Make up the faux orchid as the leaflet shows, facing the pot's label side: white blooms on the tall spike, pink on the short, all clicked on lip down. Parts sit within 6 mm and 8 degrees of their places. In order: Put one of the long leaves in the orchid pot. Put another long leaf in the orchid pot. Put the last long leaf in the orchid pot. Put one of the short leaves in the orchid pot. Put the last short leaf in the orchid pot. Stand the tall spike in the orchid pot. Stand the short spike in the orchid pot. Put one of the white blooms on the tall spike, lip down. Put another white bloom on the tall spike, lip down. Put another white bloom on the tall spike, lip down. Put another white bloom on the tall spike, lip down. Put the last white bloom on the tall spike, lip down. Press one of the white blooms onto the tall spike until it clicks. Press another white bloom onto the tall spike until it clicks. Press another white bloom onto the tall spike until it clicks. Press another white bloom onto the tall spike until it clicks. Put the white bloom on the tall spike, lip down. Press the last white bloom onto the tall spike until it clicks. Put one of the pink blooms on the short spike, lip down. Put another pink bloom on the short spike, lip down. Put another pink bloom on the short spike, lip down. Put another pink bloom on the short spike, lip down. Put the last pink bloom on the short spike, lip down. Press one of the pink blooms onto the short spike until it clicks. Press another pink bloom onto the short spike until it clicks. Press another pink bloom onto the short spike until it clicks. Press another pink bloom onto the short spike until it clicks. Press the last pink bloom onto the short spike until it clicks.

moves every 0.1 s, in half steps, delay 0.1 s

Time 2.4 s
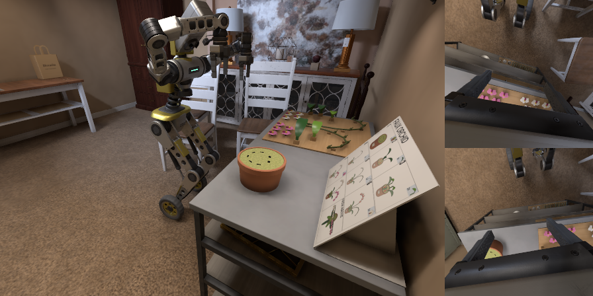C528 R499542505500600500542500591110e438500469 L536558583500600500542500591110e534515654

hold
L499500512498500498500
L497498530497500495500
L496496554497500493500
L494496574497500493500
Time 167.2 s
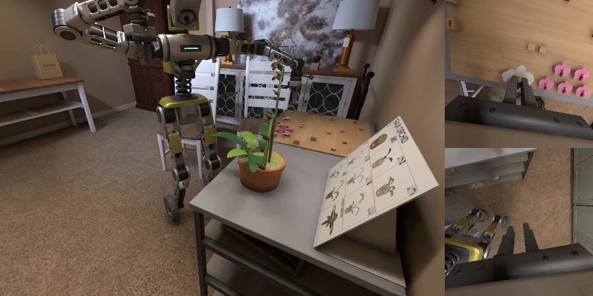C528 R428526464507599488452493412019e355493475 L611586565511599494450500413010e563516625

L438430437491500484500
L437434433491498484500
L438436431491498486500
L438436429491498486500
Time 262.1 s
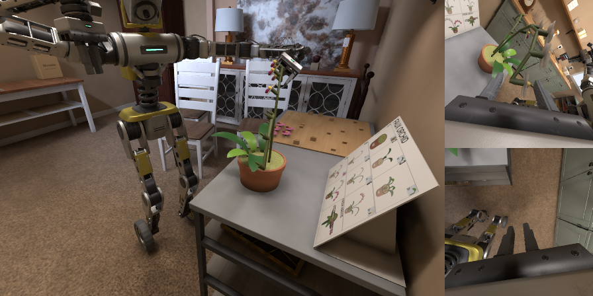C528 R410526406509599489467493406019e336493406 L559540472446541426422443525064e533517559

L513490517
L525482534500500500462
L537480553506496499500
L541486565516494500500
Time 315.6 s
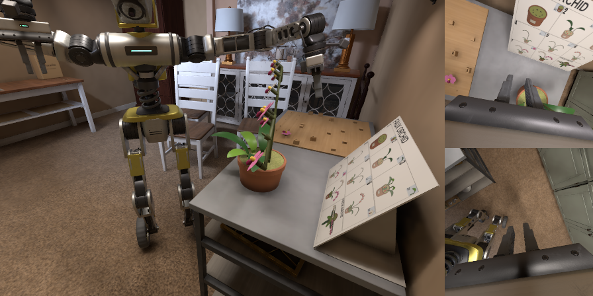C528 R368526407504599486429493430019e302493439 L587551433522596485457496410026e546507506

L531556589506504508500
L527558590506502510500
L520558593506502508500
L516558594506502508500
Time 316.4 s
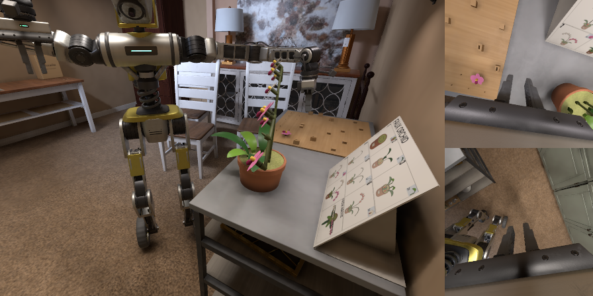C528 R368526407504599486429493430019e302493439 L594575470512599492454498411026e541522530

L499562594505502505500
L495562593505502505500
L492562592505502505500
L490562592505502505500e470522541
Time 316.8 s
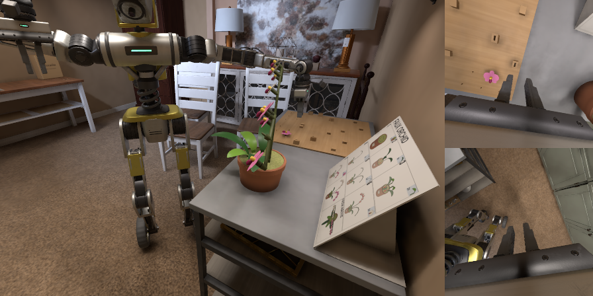C528 R368526407504599486429493430019e302493439 L594588491508600495453500412026e535527540

L488564590505502507500e472526533
L487566585505502507500
L485564575505502507500
L484558560
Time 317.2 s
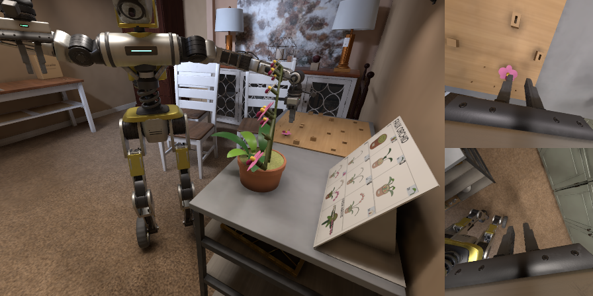C528 R368526407504599486429493430019e302493439 L591604510502600499451500413026e530531546

L490544537503500505500
L494532519503500505500
L499516506e499512496
L500506502e498508500
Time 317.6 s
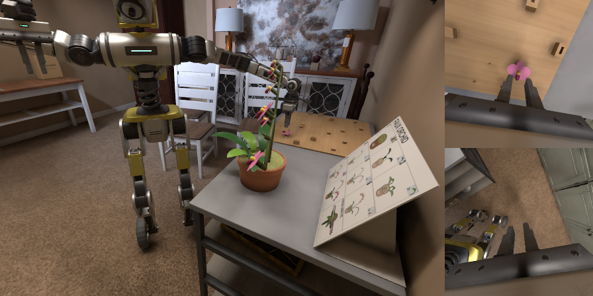C528 R368526407504599486429493430019e302493439 L590609514500600500451500413026e529533546

hold
hold
L500520500
L500542500
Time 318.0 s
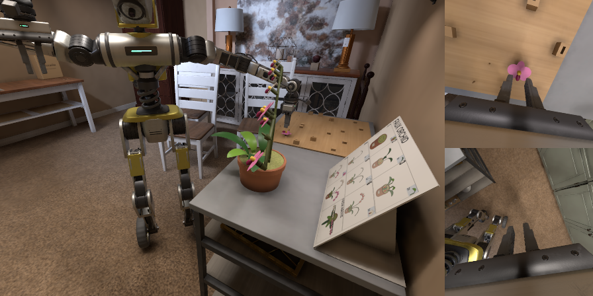C528 R368526407504599486429493430019e302493439 L590612514500600500451500413026e529533546

L500546500
L500534500
L500518500
hold
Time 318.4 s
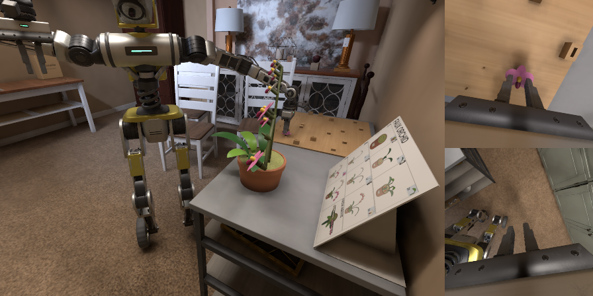C528 R368526407504599486429493430019e302493439 L590618514500600500451500413026e530535544

hold
L500502500500500500474
hold
hold
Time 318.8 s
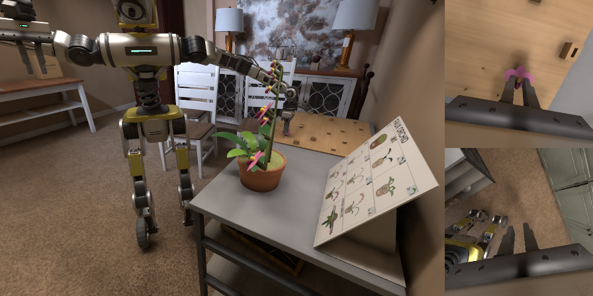C528 R368526407504599486429493430019e302493439 L590618514500600500451500413010e530535543

L500502502
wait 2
L500478500e494498507
L501452496
L505428477497500497500
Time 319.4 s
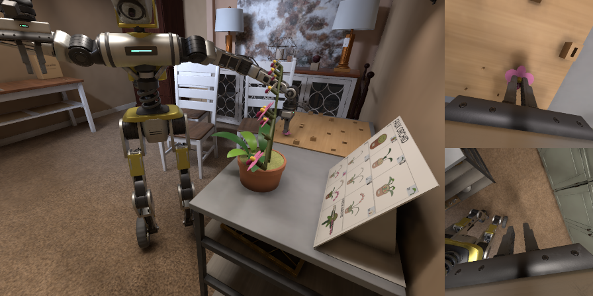C528 R368526407504599486429493430019e302493439 L590614514500600500451500413010e529534545

L508418455497498497500e505478503
L510414437495498497500e512482492
L510418426495498497500e518482484
L507422422495498497500e521480478
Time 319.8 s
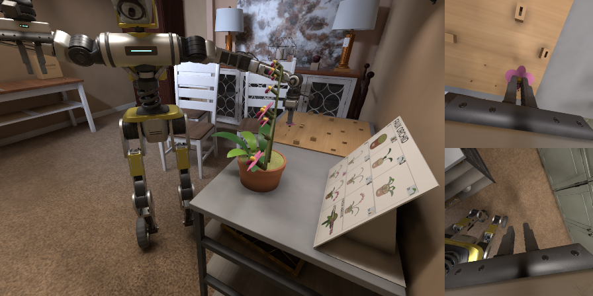C528 R368526407504599486429493430019e302493439 L592596502503600496452498412010e531529544

L506426419495498497500e523486472
L502426416493498496500
L500428416493498494500
L496430415493498494500
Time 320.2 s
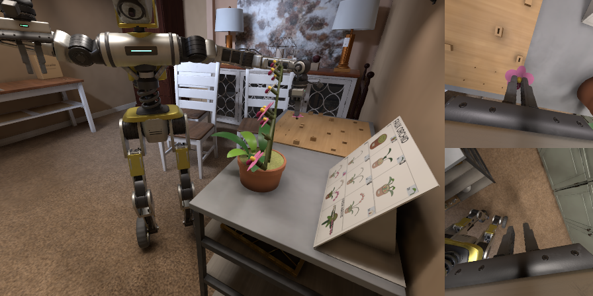C528 R368526407504599486429493430019e302493439 L592582486506600492454496412010e536526538

L495432413493498494500
L491434412493498494500
L489434411493498494500
L485436411493498494500
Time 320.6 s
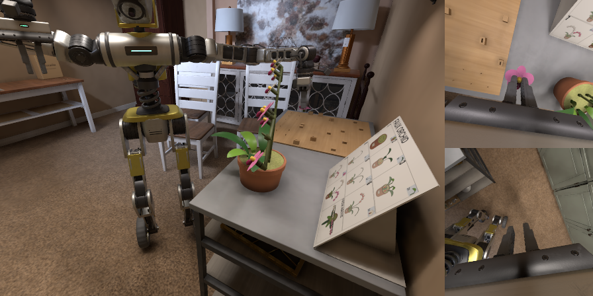C528 R368526407504599486429493430019e302493439 L590565465511599487455493411010e541520530

L483438410493496494500
L481440410491496494500
L477440409492496492500
L473442410494496492500
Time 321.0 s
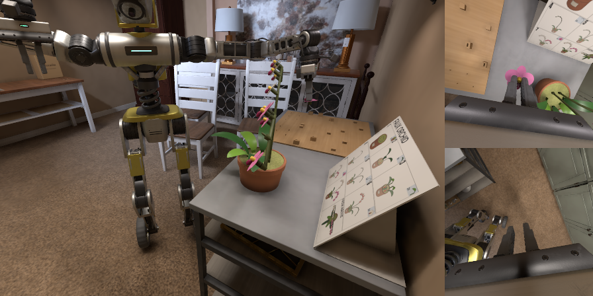C528 R368526407504599486429493430019e302493439 L586554449515597483457491410010e545514519

L471444409494496492500
L469446411492496490500
L465446410492496490500e503460439
L460450411494496490500e499456438
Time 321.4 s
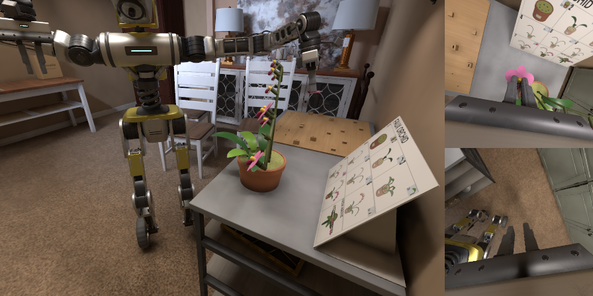C528 R368526407504599486429493430019e302493439 L580542429522595479459489409010e546507506

L459450411494496490500e494454433
L454456412494496488500
L450458413493496486500
L446462414493494486500
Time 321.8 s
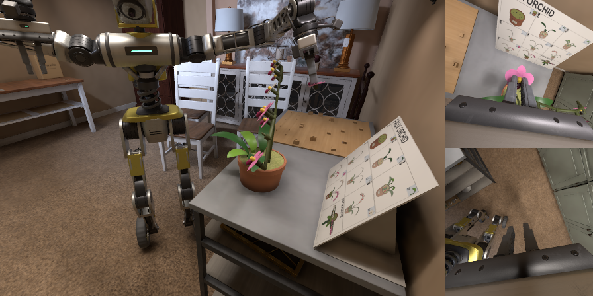C528 R368526407504599486429493430019e302493439 L570532410530592475461488409010e544498492

L441466415495494487500
L436470418495494487500
L434474420495496485500
L429480423497496485500
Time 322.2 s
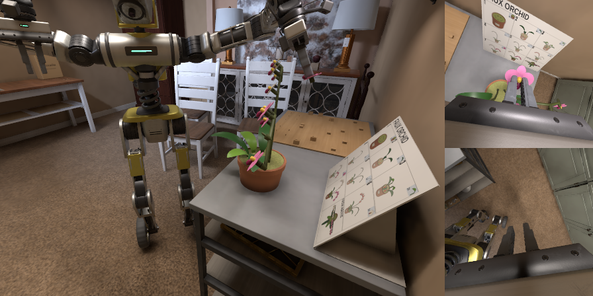C528 R368526407504599486429493430019e302493439 L557525393541587473464489407010e538491476

L424486426498494483500e452470424
L421494431498494483500
L418498435498496481500
L415508440498496481500
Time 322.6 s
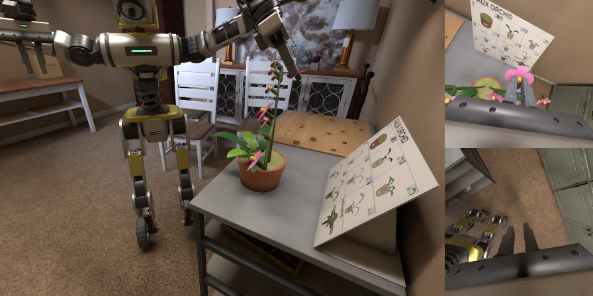C528 R368526407504599486429493430019e302493439 L541522377552581474466491406010e527486459

L412516443499496479500
L412528452500496480500
L415538458500496480500
L419550468501496478500
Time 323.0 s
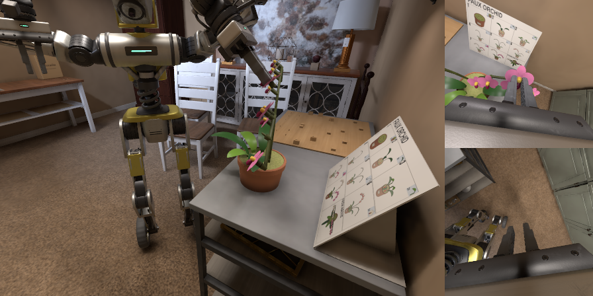C528 R368526407504599486429493430019e302493439 L522527366564572476468496405010e512487445

L426560475501498478500
L446566484502498480500
L472564490502498484500
L497548493499500487500
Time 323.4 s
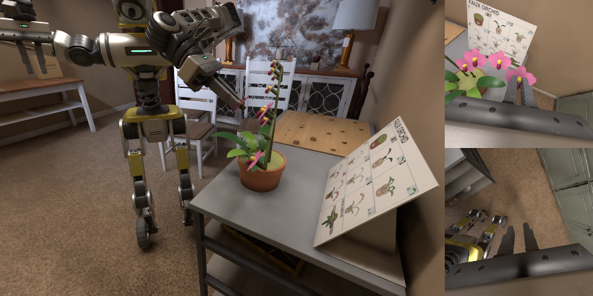C528 R368526407504599486429493430019e302493439 L508540361575562478470502404010e500495435

L514530493498500491500
L513514497
hold
hold
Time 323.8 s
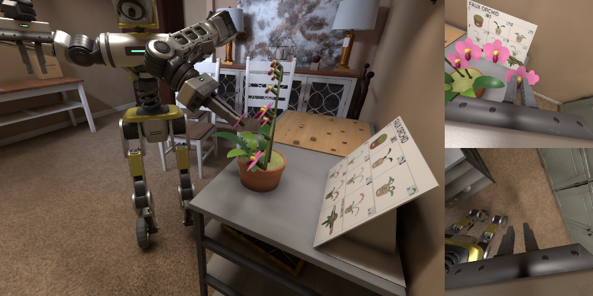C528 R368526407504599486429493430019e302493439 L510545360579557477471502404010e500497435

hold
L518502494
L536506487
L544512487
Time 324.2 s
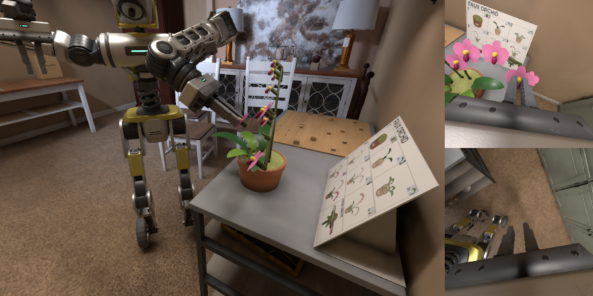C528 R368526407504599486429493430019e302493439 L513546359579558478471502404010e501498435

L540512488
L528510492
L520510494
L513512497
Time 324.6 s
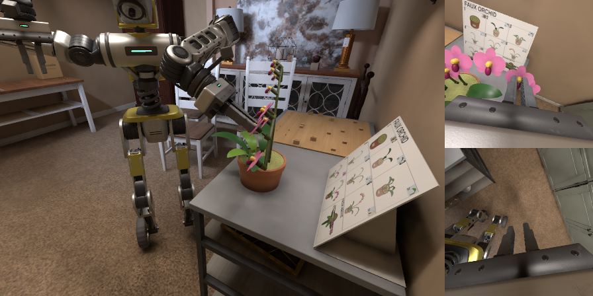C528 R368526407504599486429493430019e302493439 L520548357579558477471502404010e502500435

L511510496
L507506497
hold
hold
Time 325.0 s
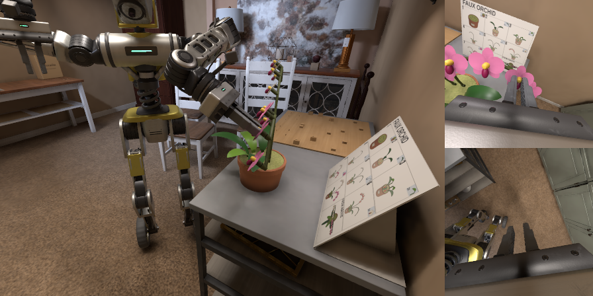C528 R368526407504599486429493430019e302493439 L521550357579558477471502404010e503501435

hold
L500500500502500502516
hold
L500500500500500500500
hold
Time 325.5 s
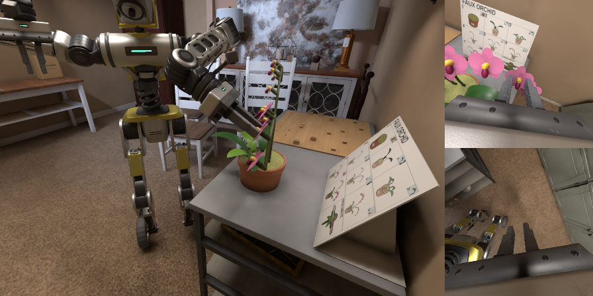C528 R368526407504599486429493430019e302493439 L521550357578558478471503404026e503501435

hold
hold
L482486506
L462472514500500502500e495470505
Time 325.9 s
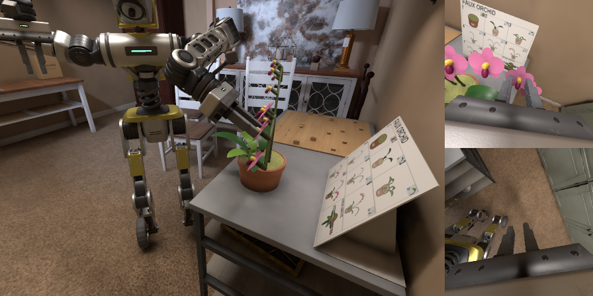C528 R368526407504599486429493430019e302493439 L520549357578558478471503404026e503500435

L449460534500500510500
L448458558502500519500
L463464582505500526500
L480474598506500530500
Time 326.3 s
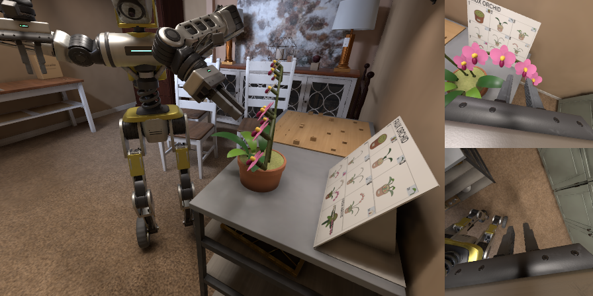C528 R368526407504599486429493430019e302493439 L510541368571567478470500405026e509491441

L492482607505500532500
L496484608505500532500
L496484610505498532500
L494482609505498532500e565494586
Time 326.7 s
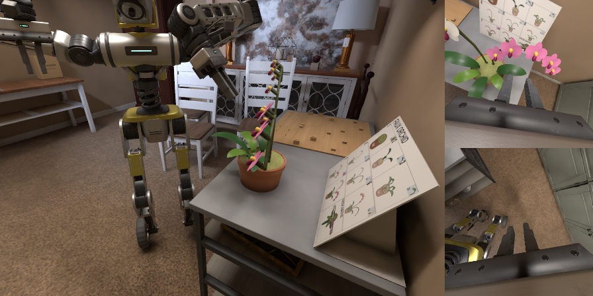C528 R368526407504599486429493430019e302493439 L509537391554582480470496405026e526487457

L492482609507498532500e558500587
L490480608505498534500e554508590
L488480608505500532500e547514591
L486478608505500532500e541520591
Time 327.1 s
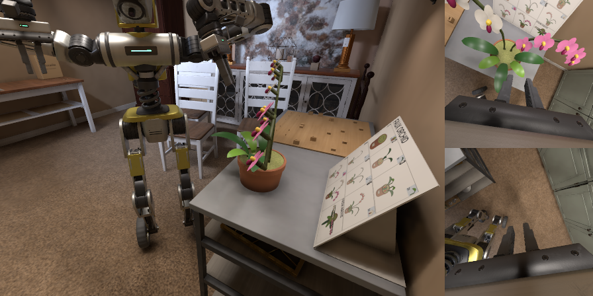C528 R368526407504599486429493430019e302493439 L507533414533593482471492405026e538488476

L484478607505498532500e535526592
L485478605504498530500e527530588
L487480595505500526500e521530581
L490484580505500524500
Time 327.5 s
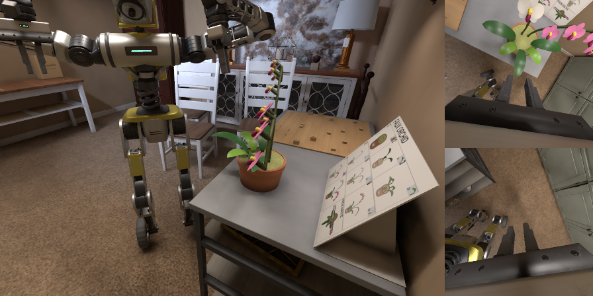C528 R368526407504599486429493430019e302493439 L504528436514598485473489404026e544494495

L494490554504500519500
L497494532503500513500
L499498514
L499500506502500502500
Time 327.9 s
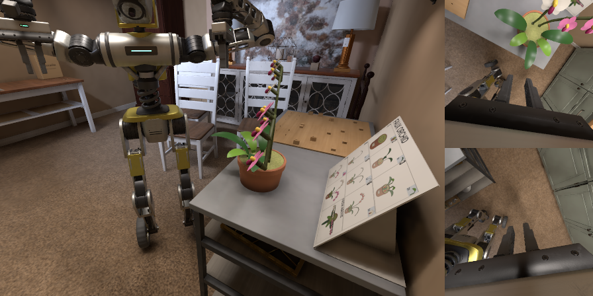C528 R368526407504599486429493430019e302493439 L503526444504599486474488404026e545498502

hold
L500500500
B500500499
B500500491
B500500477
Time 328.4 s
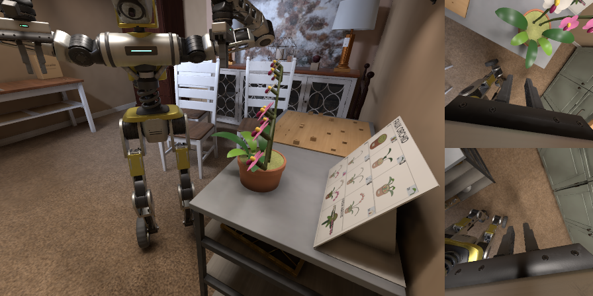C528 R368526407504599486429493430019e301493440 L503526443504599487474488404026e545498501

L498500498 B500500461
R498500502 B500500447
B500500436
B500500431
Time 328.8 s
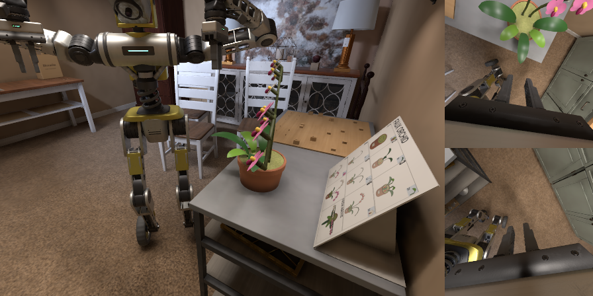C528 R355526415502599486419493441019e294493457 L493526431502599486460488409026e544498482

R498500500 B500500430
B500500434
B500500441
B500500453
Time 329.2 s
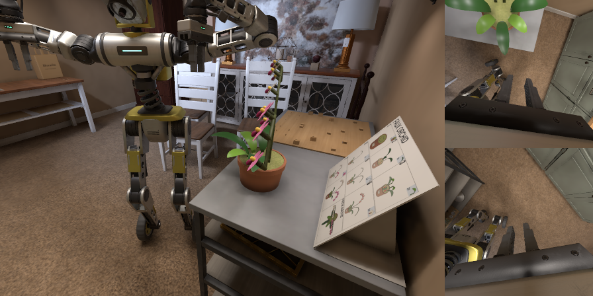C528 R339526429499599486409493458019e288493482 L479526417499599486443488419026e538498457

R502500500 B500500469
B500500486
R502500498 L502500500 B505500497
B515500501
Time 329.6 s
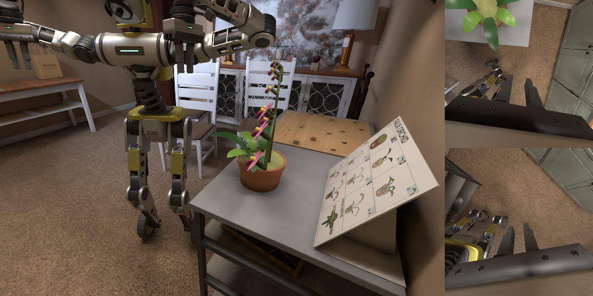C528 R335526433498599486407493464019e287493489 L474526413498599486438488422026e535498449

B529500501
R499502494 B541500500
B551500500
B558500500
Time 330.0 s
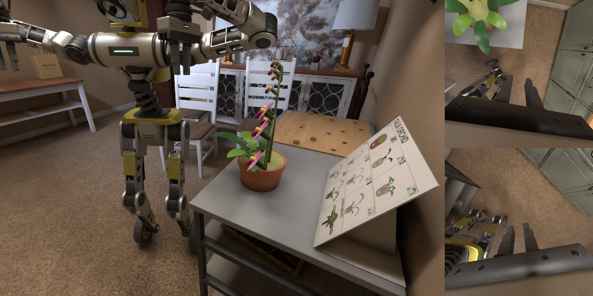C528 R333526417498599486407493464019e285493473 L472526398498599486438488422026e533498434

B563500500
B565500500
B563500500
B558500500
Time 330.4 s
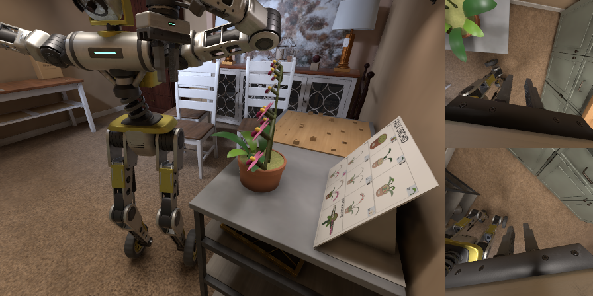C528 R329526389498599486407493464019e281493446 L468526370498599486438488422026e530498407

B552500500
B543500500
B531500500
B518500500
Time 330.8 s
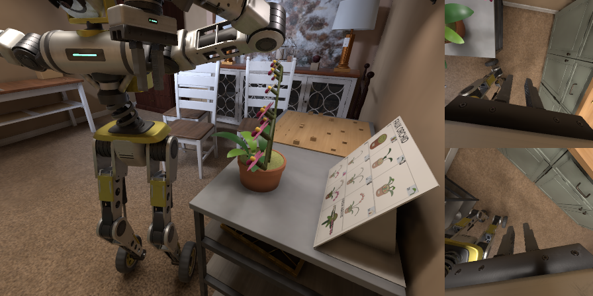C528 R327527370498599486407493464019e278493427 L465527351498599487438488422026e527498388

B507500501
L501498504 B500500504
B499500509
B500500514
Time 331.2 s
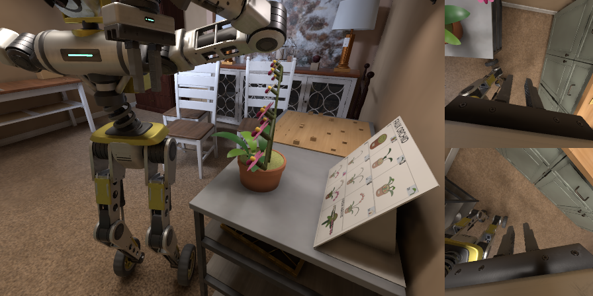C528 R327526369498599486408493462019e278493424 L466526351499599486439488421026e527498388

B501500520
B501500526
B500500532
L502500500 B500500536
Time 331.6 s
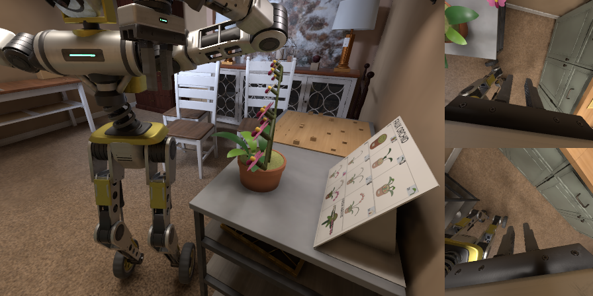C528 R334526362499599486411493454019e280493414 L473526356500599486446488416026e530498397

B500500541
R500500498 B500500546
B500500552
R502500500 B500500556
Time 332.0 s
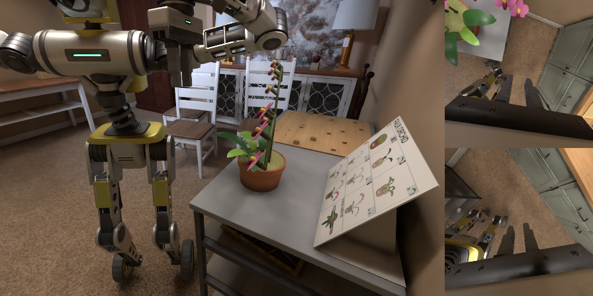C528 R343526353501599486417493444019e284493397 L482526365501599486457488410026e535498414

L500500502 B500500560
B500500564
B500500568
B500500571
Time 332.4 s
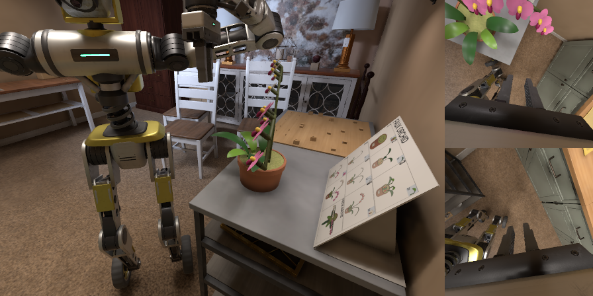C528 R360526343504599486430493429019e293493375 L494526381504599487475488404026e536498439

L502500500 B500500574
B500500577
B500500580
B500500582
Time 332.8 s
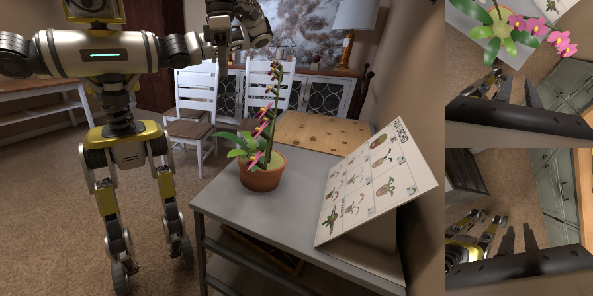C528 R385526334507599488450493414019e310493351 L505526405507599488500488401026e532499468

B500500584
R502500500 B500500585
L500500500500498500500 B500500586
B500500587
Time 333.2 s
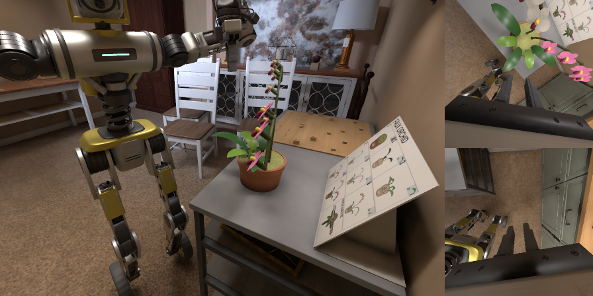C528 R408526332510599490470493405019e334492329 L510526428510599490523488403026e520499499

L500500500500500500500 B500500588
B500500588
B500500587
B500500586
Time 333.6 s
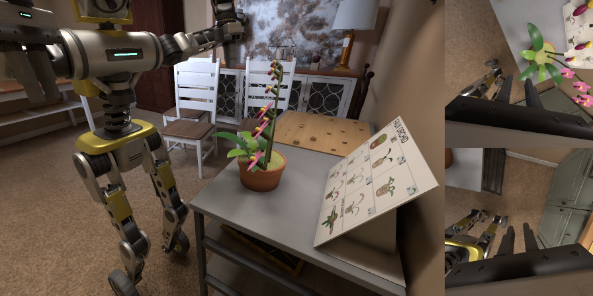C528 R435526336512599492496493400019e364492314 L508526455512599493547488413026e499499526

B500500585
B500500584
B500500582
B500500580
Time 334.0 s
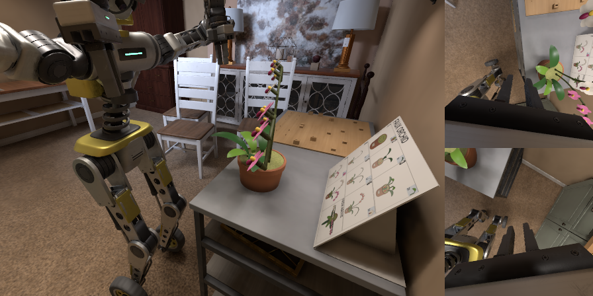C528 R459526346513599496521493402019e396492307 L500526480513599496567488427026e474499546

B500500578
B500500575
B500500571
R500500498 B500500568
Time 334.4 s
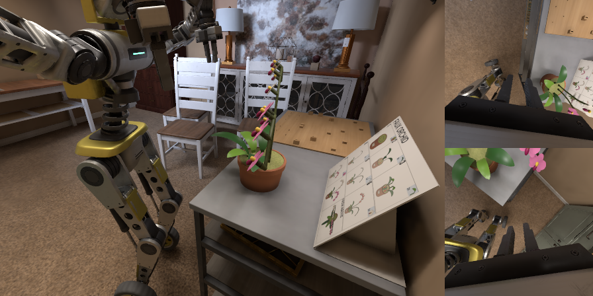C528 R479526362514599499544493411019e425492308 L486526501514599499583488446026e447499559

B500500564
B500500560
B500500556
R498500500 L500500498 B500500552
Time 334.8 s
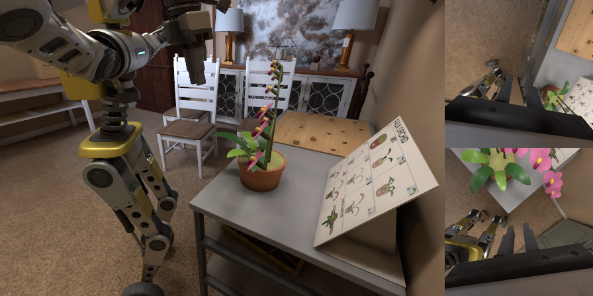C528 R490526374514599501558493419019e447492313 L474526513514599501591488460026e424499564

B500500547
B500500541
B500500536
B500500531
